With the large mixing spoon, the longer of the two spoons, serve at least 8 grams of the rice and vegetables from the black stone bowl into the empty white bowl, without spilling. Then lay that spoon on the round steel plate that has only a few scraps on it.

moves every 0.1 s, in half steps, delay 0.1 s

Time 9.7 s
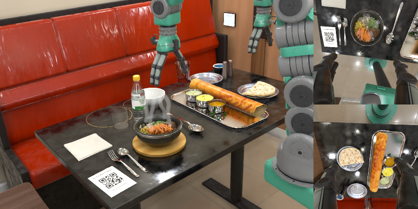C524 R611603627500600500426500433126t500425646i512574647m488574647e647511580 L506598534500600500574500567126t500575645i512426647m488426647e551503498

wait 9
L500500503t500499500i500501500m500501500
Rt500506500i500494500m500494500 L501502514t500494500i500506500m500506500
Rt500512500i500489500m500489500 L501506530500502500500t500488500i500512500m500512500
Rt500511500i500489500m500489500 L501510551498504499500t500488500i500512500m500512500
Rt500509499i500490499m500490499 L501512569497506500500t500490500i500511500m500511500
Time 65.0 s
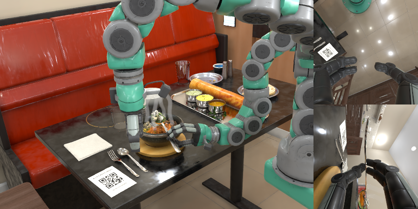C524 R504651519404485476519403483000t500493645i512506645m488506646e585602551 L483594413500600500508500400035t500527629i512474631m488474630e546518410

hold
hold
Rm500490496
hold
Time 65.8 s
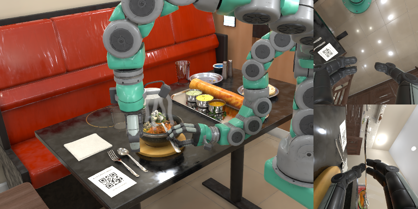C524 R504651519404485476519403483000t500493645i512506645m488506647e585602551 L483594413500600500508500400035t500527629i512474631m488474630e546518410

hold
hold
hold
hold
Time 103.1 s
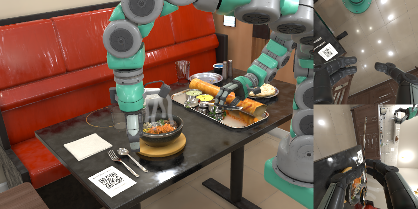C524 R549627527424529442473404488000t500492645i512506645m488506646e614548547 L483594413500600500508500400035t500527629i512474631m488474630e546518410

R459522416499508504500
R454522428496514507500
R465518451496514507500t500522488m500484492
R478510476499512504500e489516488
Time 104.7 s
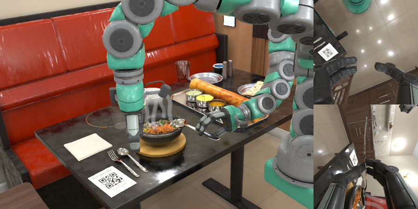C524 R529636500409515462484401499000t500492645i512506645m488506646e612577563 L483594413500600500508500400035t500527629i512474631m488474630e546518410

R485504490499508504500
R482504490498510506500
R468510485495518512500
R452514488494528516500
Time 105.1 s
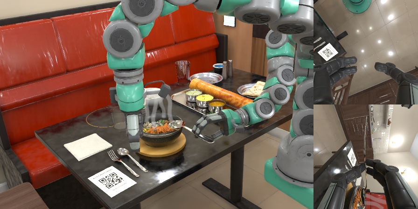C524 R525637498406512468487401501000t500492645i512506645m488506646e608582559 L483594413500600500508500400035t500527629i512474631m488474630e546518410

R453516493494530516500
R460510500494526516500
R472506505497520513500
R482506503498514509500
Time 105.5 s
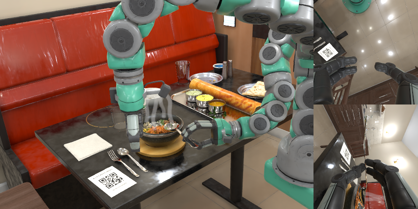C524 R516639497401500486499400508000t500492645i512506645m488506646e600592547 L483594413500600500508500400035t500527629i512474631m488474630e546518410

R490504502499508504500
hold
hold
hold
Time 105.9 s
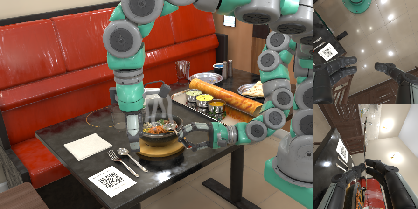C524 R513640497400496492503400509000t500492645i512506645m488506646e598596542 L483594413500600500508500400035t500527629i512474631m488474630e546518410

hold
hold
hold
Ri500477486m500485492
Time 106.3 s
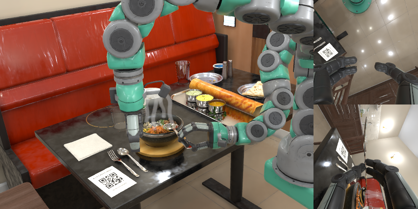C524 R513640497400496492503400509000t500492645i512506645m488506646e598596542 L483594413500600500508500400035t500527629i512474631m488474630e546518410

hold
hold
hold
hold
hold
hold
hold
hold
hold
hold
hold
hold
Rm500486493
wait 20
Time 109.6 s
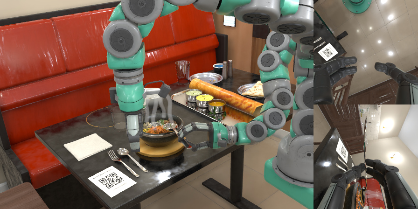C524 R513640497400496492503400509000t500492645i512506645m488506646e598596542 L483594413500600500508500400035t500527629i512474631m488474630e546518410

hold
Ri500476485m500487494
hold
hold
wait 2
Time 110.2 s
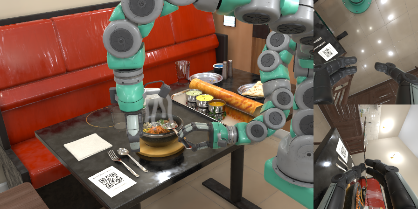C524 R513640497400496492503400509000t500492645i512505645m488506647e598596542 L483594413500600500508500400035t500527629i512474631m488474630e546518410

hold
hold
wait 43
Ri500475484m500487494
hold
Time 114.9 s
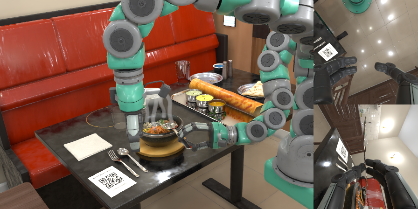C524 R513640497400496492503400509000t500492645i512505645m488506647e598596542 L483594413500600500508500400035t500527629i512474631m488474630e546518410

hold
hold
hold
hold
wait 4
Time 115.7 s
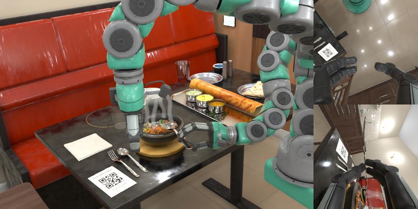C524 R513640497400496492503400509000t500492645i512505645m488506647e598596542 L483594413500600500508500400035t500527629i512474631m488474630e546518410

hold
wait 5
R503500508499496502500
R506500518496490502500
R511500530494484500500
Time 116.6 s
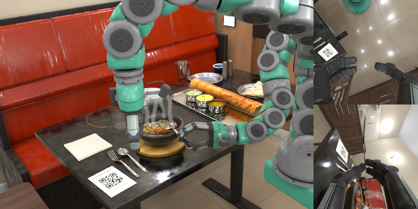C524 R514640499401495489504401511000t500492645i512505645m488506647e598596546 L483594413500600500508500400035t500527629i512474631m488474630e546518410

R513502540493480502500
R509504542492480501500e519502570
R501502538493486499500
R493498536491492498500
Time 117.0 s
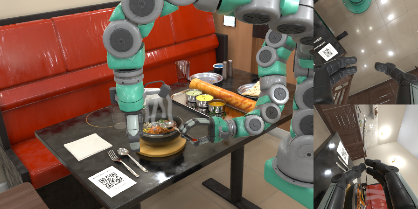C524 R515640507403494477503401517000t500492645i512505645m488506647e602596559 L483594413500600500508500400035t500527629i512474631m488474630e546518410

R488496535490496496500
R485488535487500494500
R483480535482502490500
R480472535476504487500
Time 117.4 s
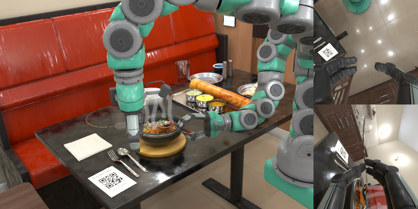C524 R512638515403496476497404528000t500492645i512505645m488507647e604593564 L483594413500600500508500400035t500527629i512474631m488474630e546518410

R479464540471504488500
R482464540468504485500e524466515
R483462538468504485500e515456510
R481462537468504488500e507450504
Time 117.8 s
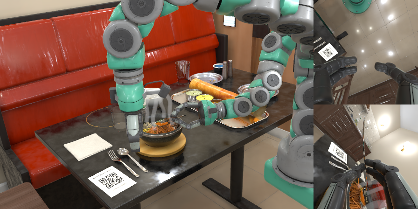C524 R508631522402500479490412547000t500492645i512505645m488506647e609588567 L483594413500600500508500400035t500527629i512474631m488474630e546518410

R481464537468504488500e507452504
R483466538466504487500e515462507
R483468538466506487500e515464507
R487482534471506488500e505470504
